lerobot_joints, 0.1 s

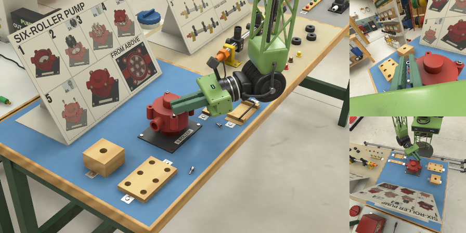R joints 8 40 139 121 79 1, 740 113 113, 61 77 -18, 78 -62 1, 9. Torso joints 586. Camera 178 902 795, 46 -66 -59, -82 -58 1
{"j1.pos": 7.7, "j2.pos": 39.9, "j3.pos": 138.6, "j4.pos": 120.7, "j5.pos": 78.7, "j6.pos": 0.9, "grip.pos": 9, "t1.pos": 585.9}

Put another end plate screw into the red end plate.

{"j1.pos": 7.8, "j2.pos": 40.5, "j3.pos": 138.7, "j4.pos": 120.7, "j5.pos": 79.1, "j6.pos": 0.2, "grip.pos": 7, "t1.pos": 585.9}
